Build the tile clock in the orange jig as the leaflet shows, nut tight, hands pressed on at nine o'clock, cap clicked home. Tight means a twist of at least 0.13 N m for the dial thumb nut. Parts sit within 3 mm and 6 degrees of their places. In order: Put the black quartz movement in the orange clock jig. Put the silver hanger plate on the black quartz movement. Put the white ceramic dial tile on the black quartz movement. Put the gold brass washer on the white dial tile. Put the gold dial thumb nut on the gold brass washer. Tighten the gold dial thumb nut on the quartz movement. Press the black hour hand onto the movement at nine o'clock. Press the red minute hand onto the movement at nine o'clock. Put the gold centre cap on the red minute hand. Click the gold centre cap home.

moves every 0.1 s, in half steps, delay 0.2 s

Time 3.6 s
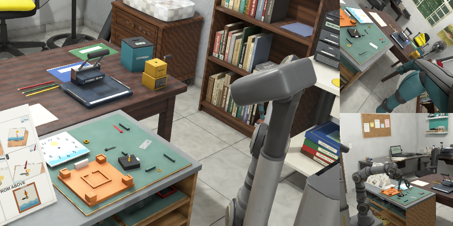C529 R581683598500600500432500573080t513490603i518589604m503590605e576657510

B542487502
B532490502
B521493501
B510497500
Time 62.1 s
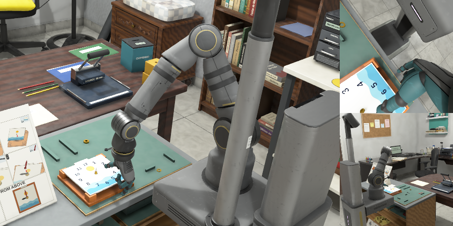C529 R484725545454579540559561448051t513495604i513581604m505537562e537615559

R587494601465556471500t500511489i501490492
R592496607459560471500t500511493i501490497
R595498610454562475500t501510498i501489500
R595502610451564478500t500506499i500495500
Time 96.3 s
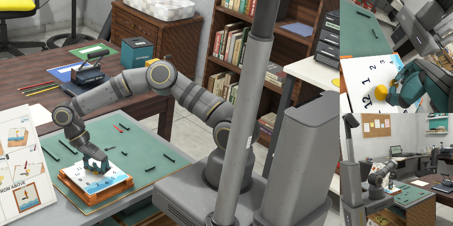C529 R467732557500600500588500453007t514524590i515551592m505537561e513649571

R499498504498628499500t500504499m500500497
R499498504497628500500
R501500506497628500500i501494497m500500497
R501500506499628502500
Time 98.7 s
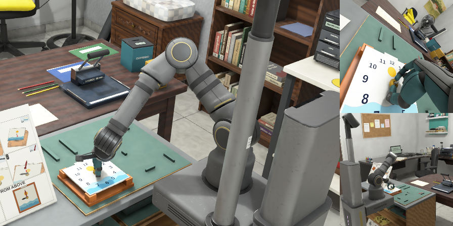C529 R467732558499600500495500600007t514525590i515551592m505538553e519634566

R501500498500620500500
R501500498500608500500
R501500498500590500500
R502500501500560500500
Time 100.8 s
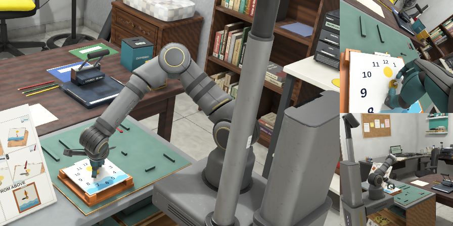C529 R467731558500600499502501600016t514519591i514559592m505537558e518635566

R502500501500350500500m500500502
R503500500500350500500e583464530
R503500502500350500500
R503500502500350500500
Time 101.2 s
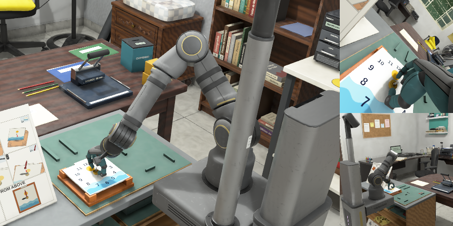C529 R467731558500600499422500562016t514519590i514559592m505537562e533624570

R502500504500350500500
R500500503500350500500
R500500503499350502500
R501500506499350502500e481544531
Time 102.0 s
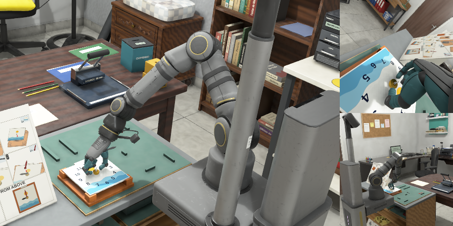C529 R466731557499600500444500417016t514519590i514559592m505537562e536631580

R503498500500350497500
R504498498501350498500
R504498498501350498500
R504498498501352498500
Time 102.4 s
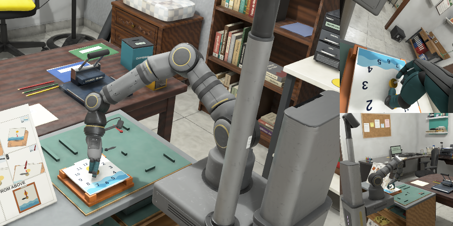C529 R466731557499600500522500402016t514519590i514559592m505537562e524643579

R504500498501356498500
R504500498501362498500
R503502500501378498500
R503500500501400498500
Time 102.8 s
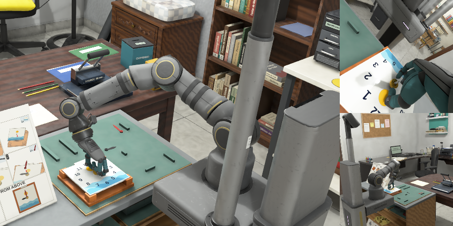C529 R467731557499600500585500447016t514519590i514559592m505537562e513649571

R503500500501434498500
R503500500500464500500
hold
hold
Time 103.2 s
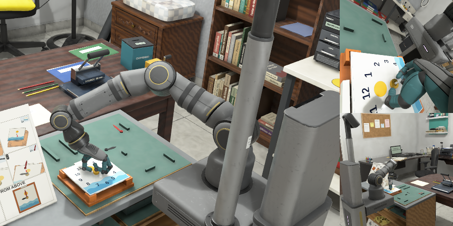C529 R467732557500600500599500489016t514519590i514559592m505537562e510649566

hold
hold
R500498500500502500500t501503500i500497500
R500498500500504500500t501505500i500494500
R500498500500510500500
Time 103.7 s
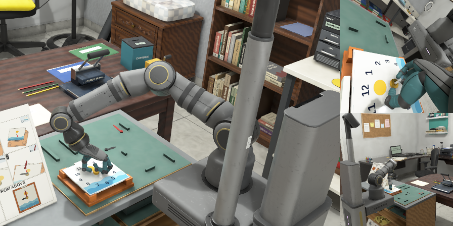C529 R467732557500600500600500491015t514520590i514558592m505537562e510649565

R502500501500516500500i501494500
R500500503500528500500t500502500i501494500
R500500503500540500500t500502500i500496500
R499500502500564500500t500499499i500498498
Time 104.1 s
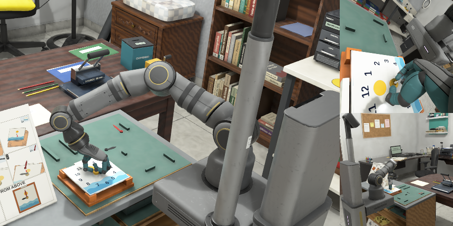C529 R467732557500600500599500483007t514524591i515552593m505537562e510650566

R499500502498586499500t501501499i501496497m500500499
R499500502498606499500t501503498i501494496m500500497
R499498502497618500500
R498498503500624500500t501504499i501494498m500500497
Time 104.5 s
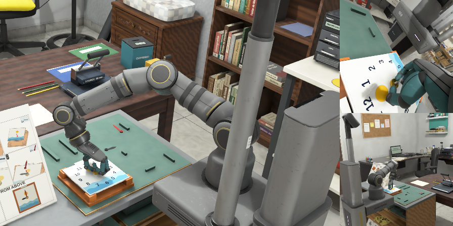C529 R467732557500600500584500446007t514525590i515551592m505537561e513650570

R499498504500628500500m500500497
R499498504498628499500
R501498506497630500500m500500497
R501500506497630500500
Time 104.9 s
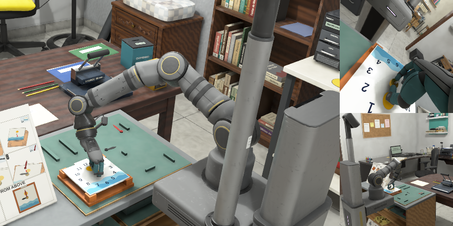C529 R467732557500600501532501405006t515525590i515551592m505537557e522644578

R502500507500630500500
R502500507500628500500m500500498
R504500505500628500500
R505500506500628500500
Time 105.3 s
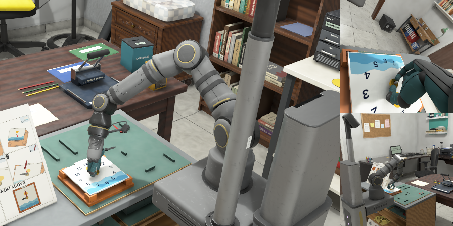C529 R466732557500600500463500407006t515525590i515551592m505537555e533635581

R505500506498630499500
R506500505500628500500
R506500505500628500500
R508500503500628500500e500478477
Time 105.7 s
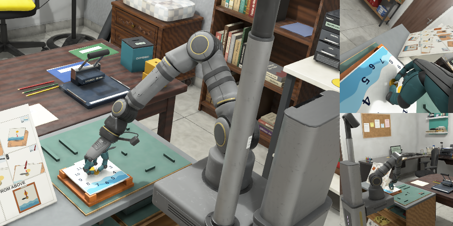C529 R466732558500600500412500453006t515525590i515551592m505537554e540627578

R508500503500628500500
R506500502500628500500
R507500500501628498500
R507500500501628498500e439514471
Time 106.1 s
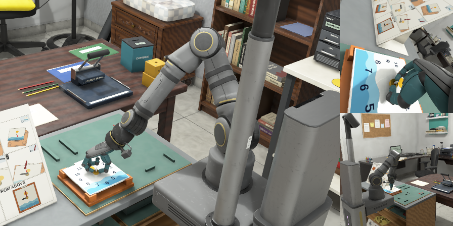C529 R467732558500600499402500521006t515525590i515551592m505537554e539624574

R506500499503626500500
R506500499503626500500
R505500496501626498500
R504500498500628500500e430552480
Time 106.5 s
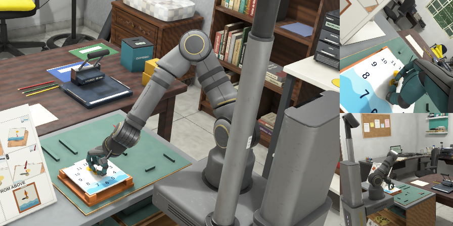C529 R467732558500600499438500579006t515525590i515551592m505537554e529627570

R502500497500628500500
R502500497501628498500
R502500497501626498500
R501500498501624498500
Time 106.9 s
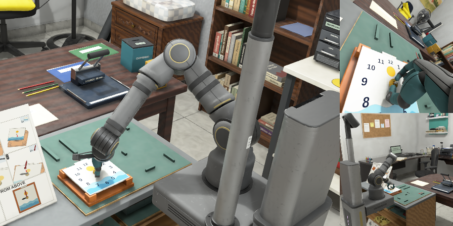C529 R468732558499600500503501600006t515525591i515551592m505537554e519635566

R501500498500620500500
R501500498500608500500
R500500500500590500500
R500500500498560499500
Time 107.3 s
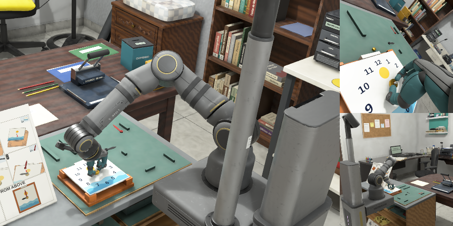C529 R468732557500600500558500581006t515525591i515551592m505537554e513641565

hold
hold
R500500503500504500500t500502499i501496498m500501499
Rt499501499i500497498m500500501
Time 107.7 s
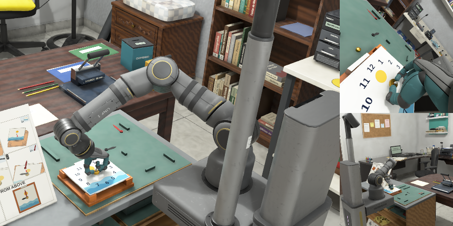C529 R468732557500600500582500558006t515525590i515551592m505537554e511646565

Rm500500502
Ri501498499
R502500501500496500500t501500500i500499500m500500499
R502500501502490501500i500501500
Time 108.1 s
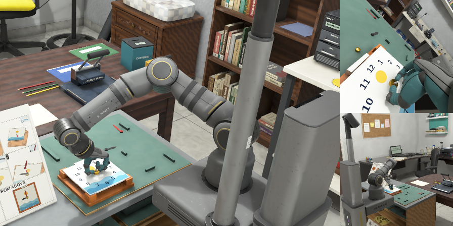C529 R467732557500600500582500557007t514525590i515551592m505537555e511646565

R502500501502478501500t500498500i500501500
R502500501502462501500t500497501i500502500
R502498501500438500500t500497500i500502500e514478505
R500496503500414500500t499495501i499507500m500500501
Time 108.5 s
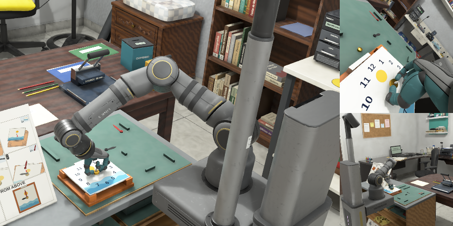C529 R468732557500600501576500565009t515523591i515553592m505537553e511645564

R500494503500388500500t499497499i499506499m500499505
R502494504500370500500t499499500m500499506
R503496502500360500500m500500505
R503496502501356498500t500501500m500500504
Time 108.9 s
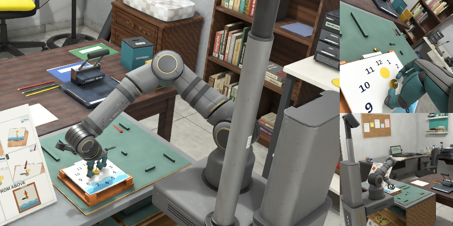C529 R467732557499600500532500595016t514519590i514559592m505536558e515638565

R502498501501354498500e573440523
R502498501501352498500m500500502
R503500500501352498500
R503500500501352498500e583462530
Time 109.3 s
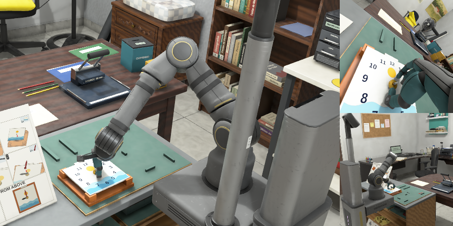C529 R467731558499600500455499589015t514520591i514559591m505536562e526628568

R502500501501352498500
R500500503500352500500
R500500503500352500500
R502500504500352500500
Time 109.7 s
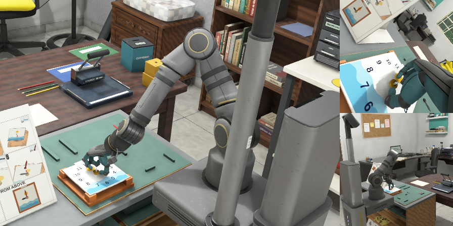C529 R467731558500600501404499529015t514520591i514559591m505536562e538623573

R502500504501352498500
R501500506501352498500e484538531
R501500506501352498500
R500500503498352499500
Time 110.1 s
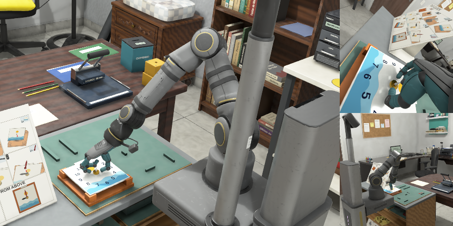C529 R467731557499600501413500450015t514520591i514559591m505536562e541627578

R502500501500352497500
R503500500500352497500
R504500498501356498500
R504502498501364498500
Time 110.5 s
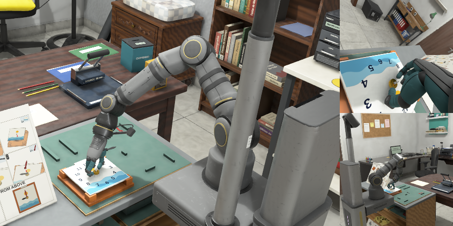C529 R466731557499600500476500403015t514520591i514559591m505536562e532637581

R504502498501382498500
R503502500500402497500
R503500500500436497500
hold
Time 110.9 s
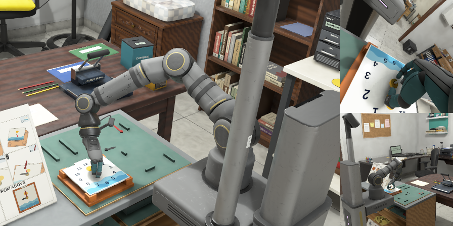C529 R467732557499600500543501410015t514520591i514559591m505536562e521646578

R502500501501486498500
R502500501
hold
hold
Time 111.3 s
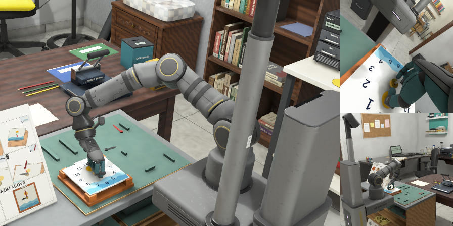C529 R467732557500600500556500417015t514520591i514559591m505536562e518648576

R502498501500504500500t500503500i500497500
R500498500500506500500t501505500i501495500
R502498501500510500500
R502498501500516500500i501495500
R502498501500526500500i500495500
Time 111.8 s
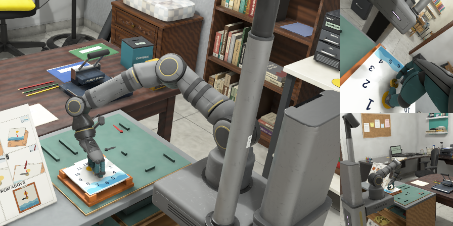C529 R467732557500600500555500416010t514523591i515556592m505536562e518647576

R502498501499540502500t499497500i500495500
R502500501499562502500t500499500i500499500
R499500504499582502500t500502499i500498499m500500499
R499500504500602500500t501505498i501496497m500500497
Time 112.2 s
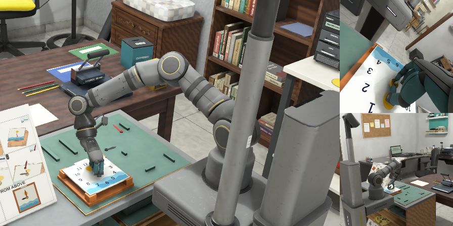C529 R467732557500600500541500409009t514523591i515552592m505536562e522645578

R499498504498612499500
R501498506497618500500t501505499i501494498m500500497
R501498506497620500500m500500497
R504500505499622502500
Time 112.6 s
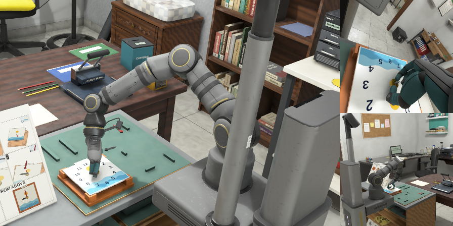C529 R466732557500600501497501400006t514525590i515551591m505536560e528640581

R504500505500622500500t501505498m500500497
R504500505500622500500
R504500505500620500500
R505500504500618500500m500500498
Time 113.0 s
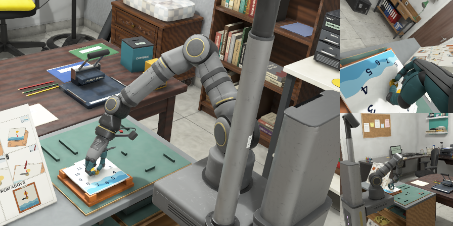C529 R466732557500600500430500428006t514525591i515551592m505536556e539629580

R505500504500614500500e504474475
R505500504500602500500
R505500504500584500500m500501499
R503500502500556500500
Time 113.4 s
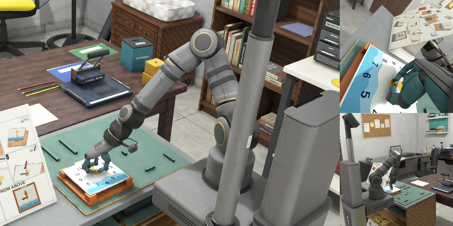C529 R466732558500600500401500484006t514525591i515551592m506536554e541625576

hold
hold
hold
hold
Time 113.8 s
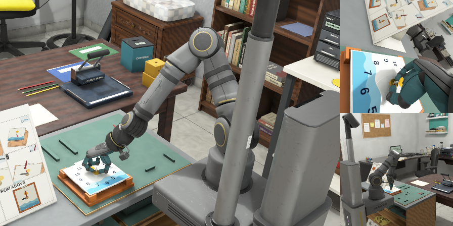C529 R467732558500600500401500515006t515525590i515551592m505537553e539624575

hold
R502500501500506500500t500508496i502491495m500500501
R502500501500516500500t501514493i503486491
R503500500500528500500t501515492i503484490
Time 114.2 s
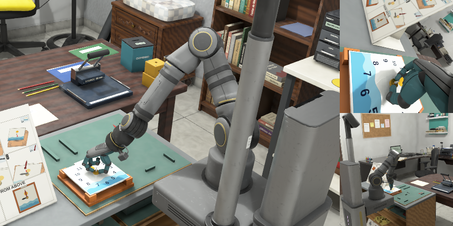C529 R467732558500600500401500517006t515525590i515551592m505537553e539624574

R503500500500540500500t501517492i503483490m500500499
R503500500500558500500
R503500500500574500500
R503500500500588500500i503483489e455516483
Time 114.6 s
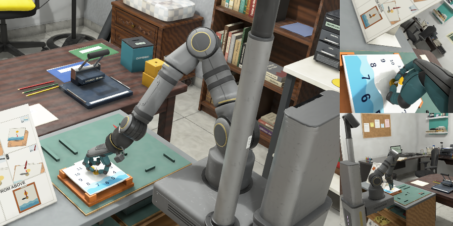C529 R467732558500600500407500536006t514526591i515551592m505537553e537624572

R503500500500594500500
R503500500500596500500
R503500500500594500500
R503500500500590500500
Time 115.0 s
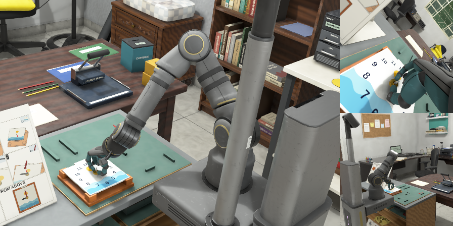C529 R467732558500600500435500576006t514525591i516551592m505537553e529626570

R503500500500584500500
R503500500500574500500
R503500500500564500500e468530493
R503500500500556500500
